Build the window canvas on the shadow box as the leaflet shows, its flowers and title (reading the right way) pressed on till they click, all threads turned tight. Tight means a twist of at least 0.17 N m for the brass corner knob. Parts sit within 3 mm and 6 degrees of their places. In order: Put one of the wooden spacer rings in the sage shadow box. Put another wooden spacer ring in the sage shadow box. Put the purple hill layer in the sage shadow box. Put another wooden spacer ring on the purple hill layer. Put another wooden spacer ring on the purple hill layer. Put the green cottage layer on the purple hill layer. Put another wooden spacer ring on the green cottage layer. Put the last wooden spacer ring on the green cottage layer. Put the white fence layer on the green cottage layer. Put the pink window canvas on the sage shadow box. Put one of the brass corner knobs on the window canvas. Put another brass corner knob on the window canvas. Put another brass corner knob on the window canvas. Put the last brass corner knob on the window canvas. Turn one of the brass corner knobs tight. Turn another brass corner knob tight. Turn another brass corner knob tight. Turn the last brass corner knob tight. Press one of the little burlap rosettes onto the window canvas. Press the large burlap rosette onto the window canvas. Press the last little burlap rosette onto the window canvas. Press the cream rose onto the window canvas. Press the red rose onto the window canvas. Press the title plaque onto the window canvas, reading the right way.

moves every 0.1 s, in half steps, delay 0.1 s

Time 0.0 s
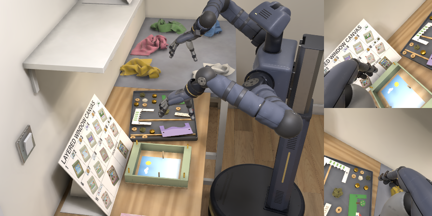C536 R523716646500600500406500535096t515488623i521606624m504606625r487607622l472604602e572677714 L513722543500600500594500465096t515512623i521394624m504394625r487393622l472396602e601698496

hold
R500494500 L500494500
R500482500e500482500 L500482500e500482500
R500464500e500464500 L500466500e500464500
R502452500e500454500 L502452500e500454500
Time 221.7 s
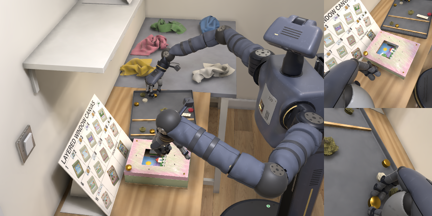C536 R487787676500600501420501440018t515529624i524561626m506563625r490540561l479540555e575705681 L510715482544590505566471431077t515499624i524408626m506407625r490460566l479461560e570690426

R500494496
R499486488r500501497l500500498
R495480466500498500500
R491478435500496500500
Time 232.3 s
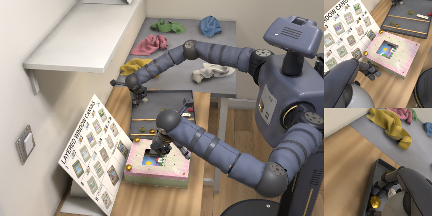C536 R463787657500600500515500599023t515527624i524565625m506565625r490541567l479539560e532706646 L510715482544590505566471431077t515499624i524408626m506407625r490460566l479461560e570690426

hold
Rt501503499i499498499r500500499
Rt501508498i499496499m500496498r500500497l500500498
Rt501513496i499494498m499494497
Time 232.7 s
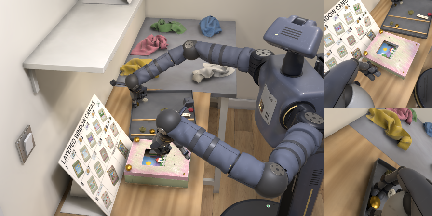C536 R463787657500600500515500599020t515528624i524563625m507563626r490541566l479539559e532706646 L510715482544590505566471431077t515499624i524408626m506407625r490460566l479461560e570690426

Rr500500497l501500497
Ri499493498m500494498r500500497
Rt500510498i499494499m500495498r500500497l501501497
Rt500507499i499495499m500496499r500500497
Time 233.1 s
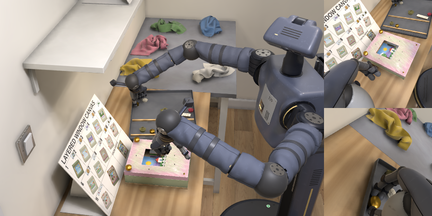C536 R463787657500600500515500599018t515529623i524562625m506563625r490540562l479539556e532706646 L510715482544590505566471431077t515499624i524408626m506407625r490460566l479461560e570690426

R500496500r500500497l500500498
R500484500t500508498r500500497l500500498
R500468500i500496499l500500498
R502448498500498500500
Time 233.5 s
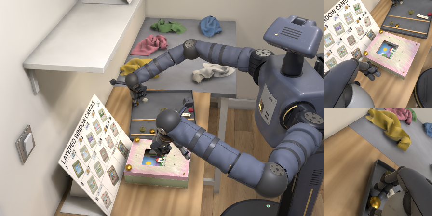C536 R463785657500600500515500599019t515529624i523562625m506563625r491540559l479540553e532706646 L510715482544590505566471431077t515499624i524408626m506407625r490460566l479461560e570690426

R504434494500496500500r499501498l500501499
R510440479500488500500e514460521
R517458457500478500500e516460521
R527478436500466500500r500501499l500501499e518468523
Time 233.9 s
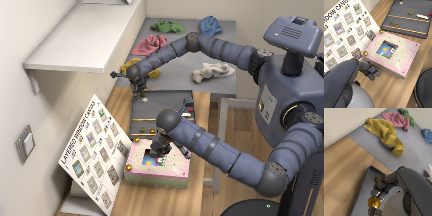C536 R465773653500600500508500600018t515529624i524562625m506563625r490541557l479541552e535699650 L510715482544590505566471431077t515499624i524408626m506407625r490460566l479461560e570690426

R532490418500458500500e518476521
R535494410500452500500e515484517
R537494406500450500500r500502499e511482511
R539494405500450500500
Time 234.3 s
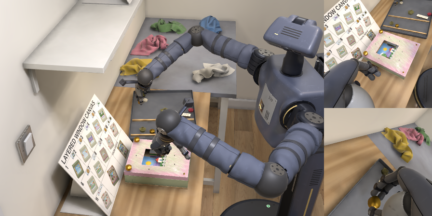C536 R471771636499600501476499597018t515529624i524562625m506563625r490542556l478542551e538693654 L510715482544590505566471431077t515499624i524408626m506407625r490460566l479461560e570690426

R539492405498450498500
R539492405498448498500
R537494406500448500500t500510498i499495499m500495498e495484490
R537494404500450500500
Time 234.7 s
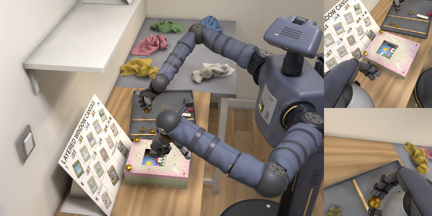C536 R479769616500600500442499581018t515529624i524562625m506563625r490543556l478542551e539691655 L510715482544590505566471431077t515499624i524408626m506407625r490460566l479461560e570690426

R539494405500450500500t501511497i499494498m500494498
R539494405498450500500t501509497
R539494407498450500500e486490475
R537494406498448498500t501510498i499495499e484488471
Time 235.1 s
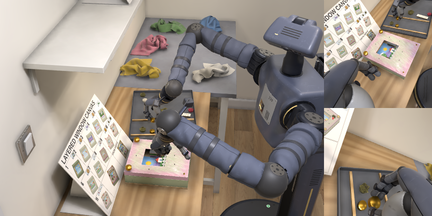C536 R487768595499600500416499555018t514529624i524561625m506562625r490543556l478542551e537689651 L510715482544590505566471431077t515499624i524408626m506407625r490460566l479461560e570690426

R537494406500448500500i499496499m500495498e482490469
R539494405500450500500e481492464
R539494405500450500500e481490464
R537492404498450500500e481494460
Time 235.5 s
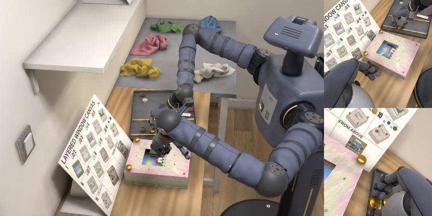C536 R495767575499600500402499520018t515529624i524561625m506562625r490543556l478542551e533686644 L510715482544590505566471431077t515499624i524408626m506407625r490460566l479461560e570690426

R537492406498450500500e481496456
R539494407500448498500e481496452
R539494405500448500500t501513497i499494498m500494498e482494449
R537494404498450500500t501513496e484494449
